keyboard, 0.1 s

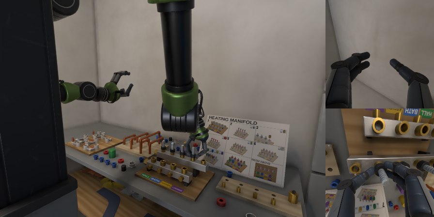R 156 364 794, -18 98 10, -87 -20 46, 18, tips 0 -18 144, 12 17 145, -12 17 146. L -168 2 836, 51 -47 73, 27 88 38, 44, tips 0 31 145, 12 -30 147, -12 -30 147. Base. Camera 481, 0 17 99, 100 0 0

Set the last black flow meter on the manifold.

R> s1 e7 x15 thumb 0 -10 5 index 0 8 4 middle 0 8 4
